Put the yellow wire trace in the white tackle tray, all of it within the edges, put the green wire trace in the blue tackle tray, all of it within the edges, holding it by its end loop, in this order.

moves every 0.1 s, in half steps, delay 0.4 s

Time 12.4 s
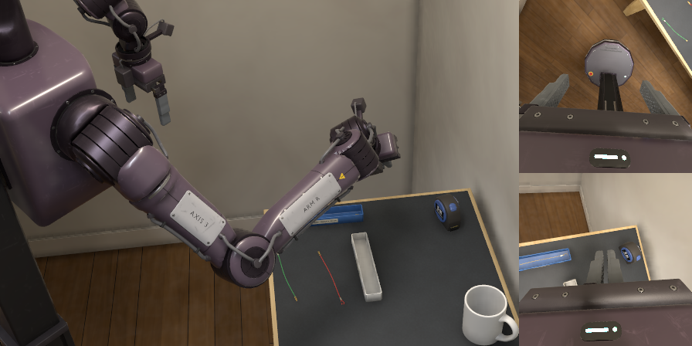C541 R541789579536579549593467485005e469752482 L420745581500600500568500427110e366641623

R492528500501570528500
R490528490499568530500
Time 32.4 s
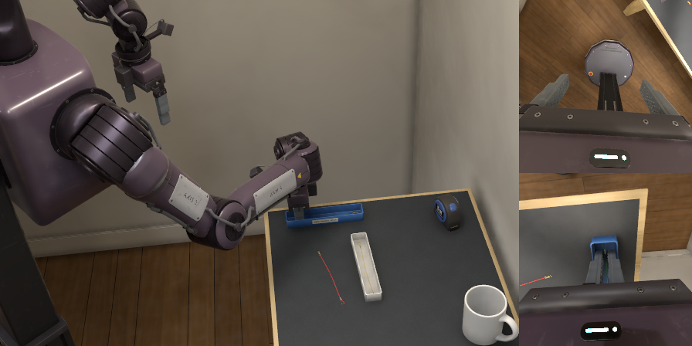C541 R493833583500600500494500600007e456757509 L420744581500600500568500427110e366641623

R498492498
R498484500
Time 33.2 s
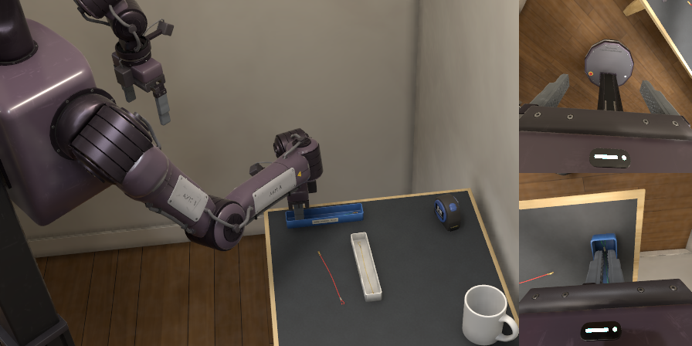C541 R493830583500600500494500600007e455758509 L420744581500600500568500427110e366641623

Re544476505
Re546474501
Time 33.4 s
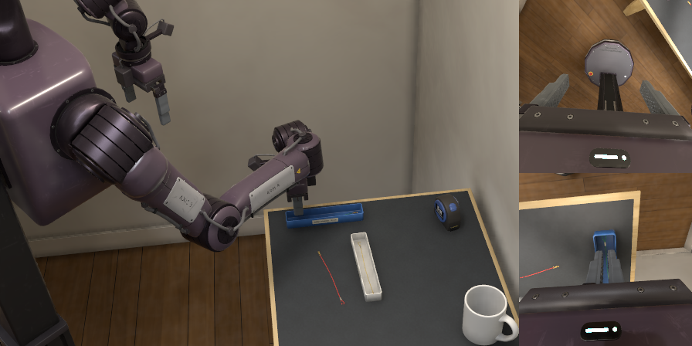C541 R492824582500600500494500600007e452758511 L420744581500600500568500427110e366641623

Re546474499
Re544472499
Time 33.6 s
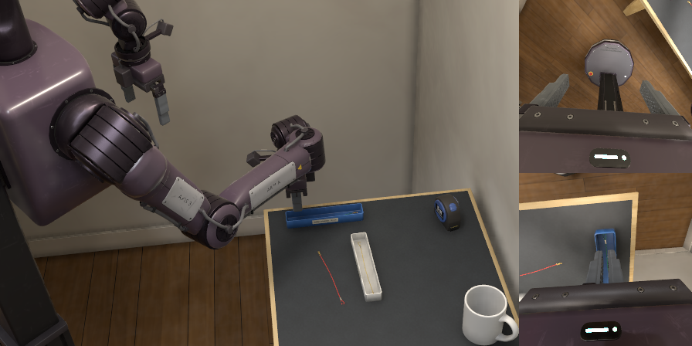C541 R492822582501600500494500600007e454757512 L419744581500600500568500427110e366641623

Re542472499
Re540470499
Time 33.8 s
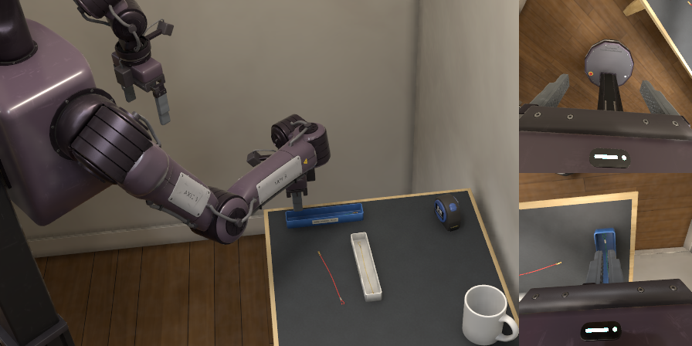C541 R492822582501600500494500600007e458755512 L420744581500600500568500427110e366641623

Re540468501
Re538466501
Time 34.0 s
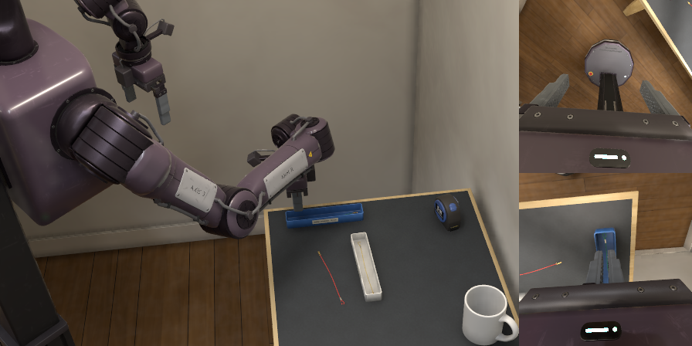C541 R493822582501600500494500600007e463753511 L420745581500600500568500427110e366641623

Re534466503
Re532466505
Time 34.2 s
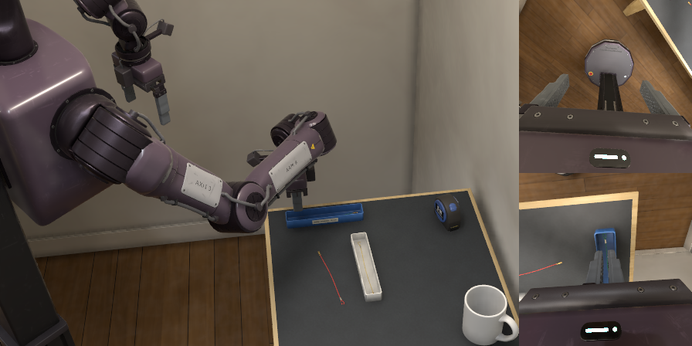C541 R492822582501600500494500600007e467750511 L419744581500600500568500427110e366641623

Re532464507
Re530462507
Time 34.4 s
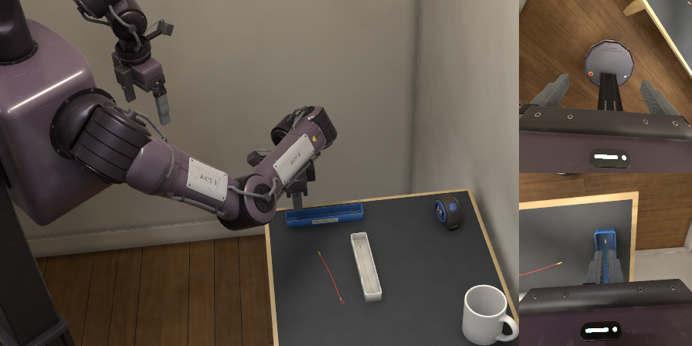C541 R492822582501600500494500600007e474745510 L420745581500600500568500427110e366641623

Re526462509
Re524462512
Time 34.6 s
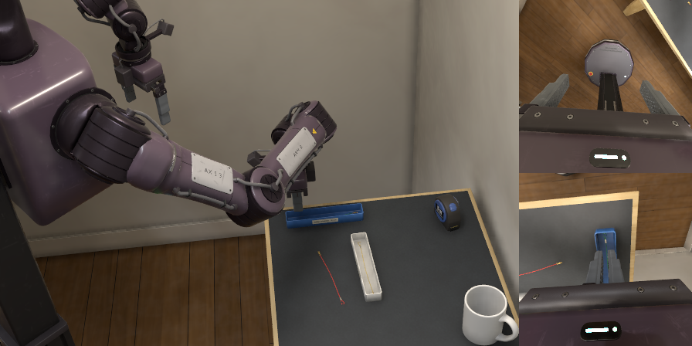C541 R493822582501600500494500600007e476743510 L420744581500600500568500427110e366641623

Re522460514
Re520460516
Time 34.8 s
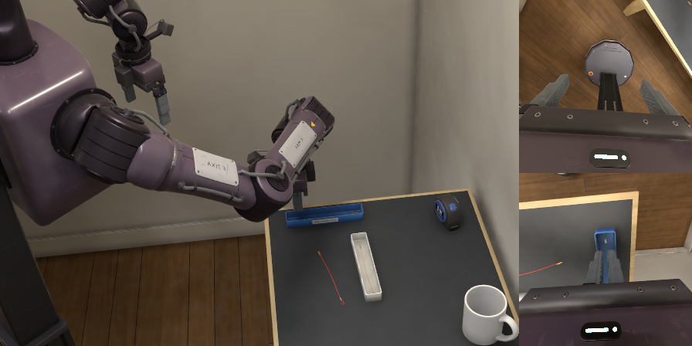C541 R492822582500600500494500600007e479740510 L420745581500600500568500427110e366641623

Re516462518
Re514458520
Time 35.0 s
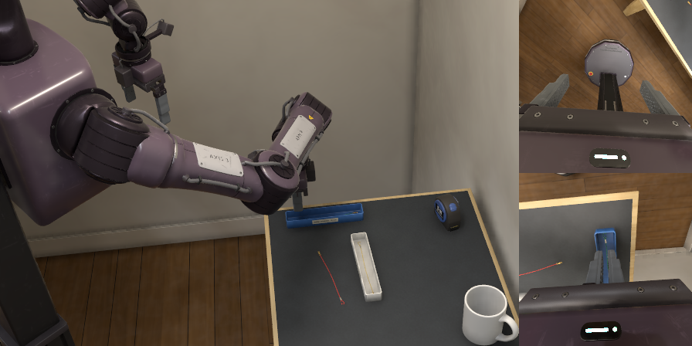C541 R492822582500600500494500600007e482735511 L420744581500600500568500427110e366641623

Re512458522
Re510458522
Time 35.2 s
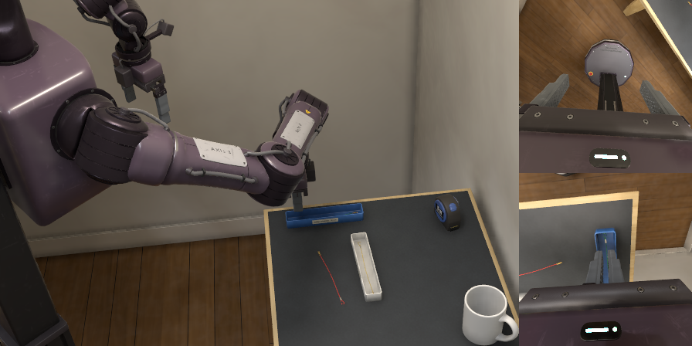C541 R492822582500600500494500600007e485731512 L420744581500600500568500427110e366641623

Re508458524
R494484494500500500540e510458512
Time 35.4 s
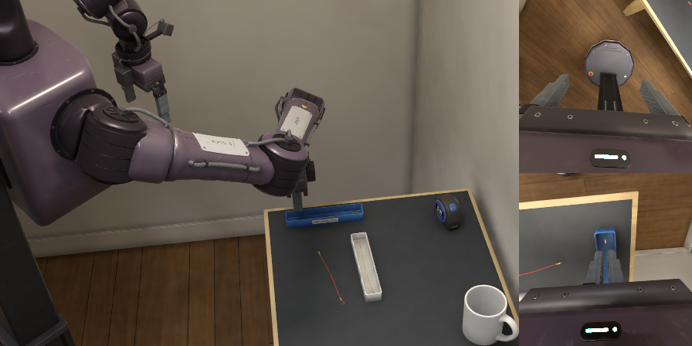C541 R492822582500600500494500600007e488725514 L420744581500600500568500427110e366641623

R484452478500500500540e522458484
R475426464500500500540e529456457
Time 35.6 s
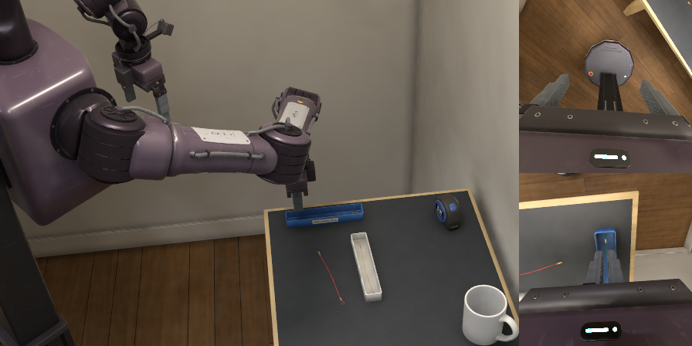C541 R493822582500600500494500600007e489720516 L420745581500600500568500427110e366641623

R465424451500500500540e527458453
R465436451500500500540e521464456
